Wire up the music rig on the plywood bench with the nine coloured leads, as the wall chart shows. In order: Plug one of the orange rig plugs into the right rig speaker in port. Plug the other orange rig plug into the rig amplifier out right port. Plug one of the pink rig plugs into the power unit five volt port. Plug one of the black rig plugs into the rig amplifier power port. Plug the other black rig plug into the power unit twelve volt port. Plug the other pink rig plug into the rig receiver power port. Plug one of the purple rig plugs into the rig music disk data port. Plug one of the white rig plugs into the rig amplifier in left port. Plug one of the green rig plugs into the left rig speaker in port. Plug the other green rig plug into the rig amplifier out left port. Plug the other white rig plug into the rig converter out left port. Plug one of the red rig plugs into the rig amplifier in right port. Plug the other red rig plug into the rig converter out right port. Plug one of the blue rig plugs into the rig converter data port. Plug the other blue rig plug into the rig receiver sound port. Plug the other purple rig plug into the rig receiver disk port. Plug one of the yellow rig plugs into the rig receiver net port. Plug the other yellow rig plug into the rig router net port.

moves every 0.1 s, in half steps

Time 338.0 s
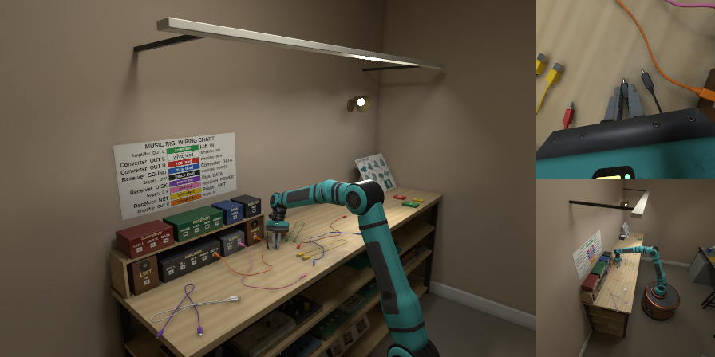C514 R505685636490585449402500520011

R512486488501500502500
R525466476503500503500
R537442469506500504500
R538412473511500506500
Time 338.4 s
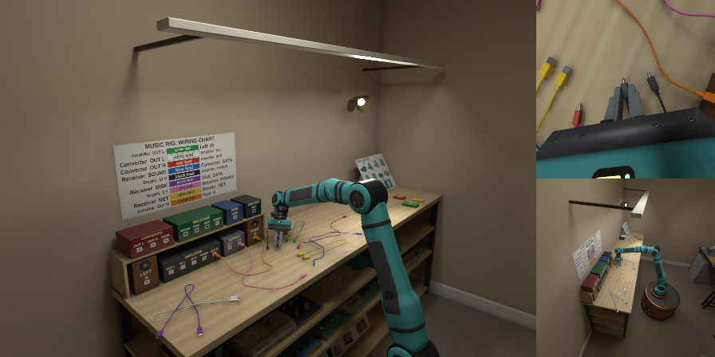C514 R508681633488586450402499520011

R532386484519498509500
R523360497526494510500
R518340505533486512500
R516328513540474511500
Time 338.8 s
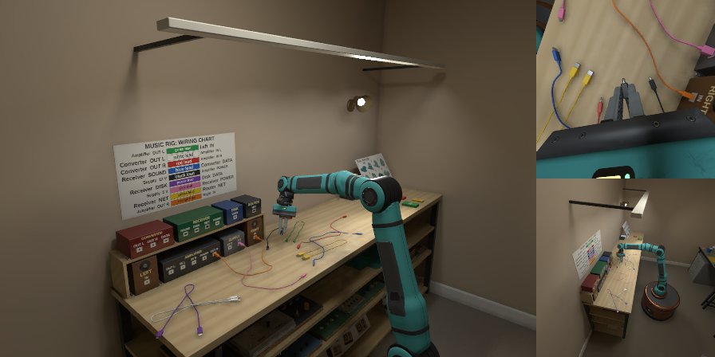C514 R513660632485591461402491517011

R517324514543460510500
R518322516549446507500
R518322516553438506500
R516322517556432504500
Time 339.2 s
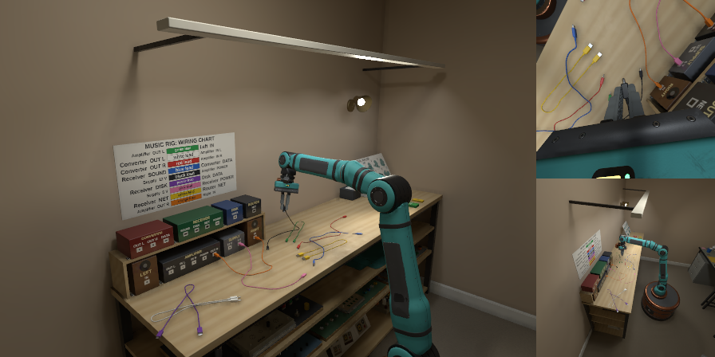C514 R515632635488598483402486486011

R517320519558430503500
R513320516561430504500
R512320512561430506500
R509322501564430507500
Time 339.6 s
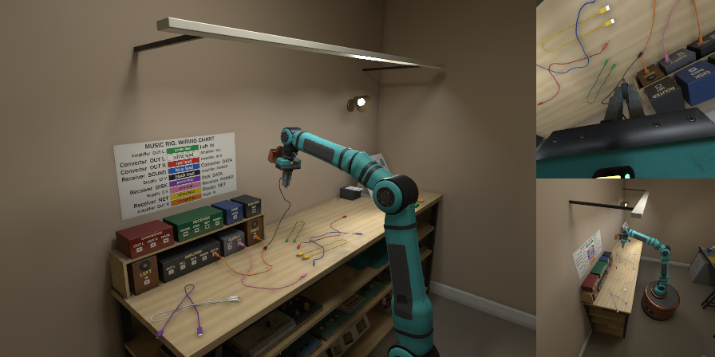C514 R518602638487598511416495446011

R506324484564432507500
R503330466563432505500
R501332452562434502500
R499336442558434497500
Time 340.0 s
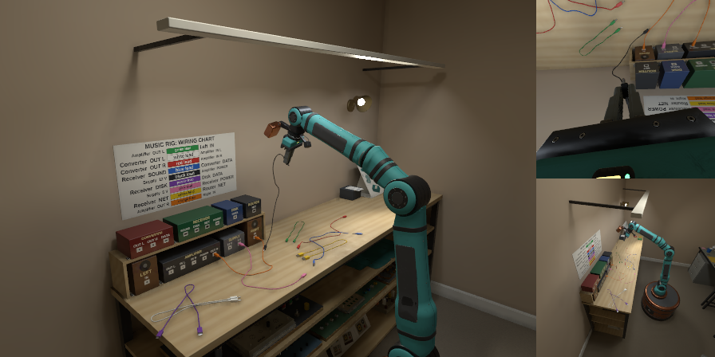C514 R518578636476591535439514422011

R498338435553436492500
R499342433548436486500
R501348432543438479500
R499366431539440474500
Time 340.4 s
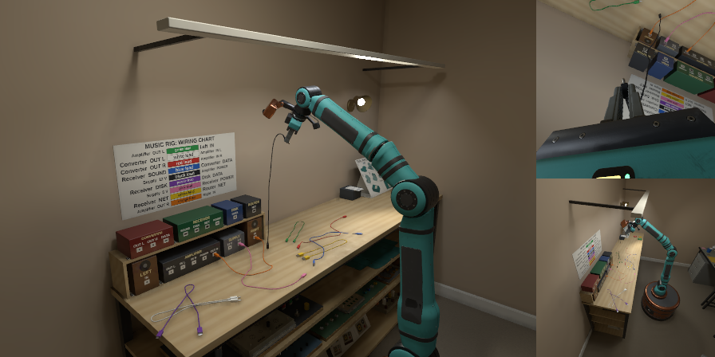C514 R518548624465578551477545414011

R493392433538442471500
R484438437535442470500
R477482440534442468500
R465536443531442467500
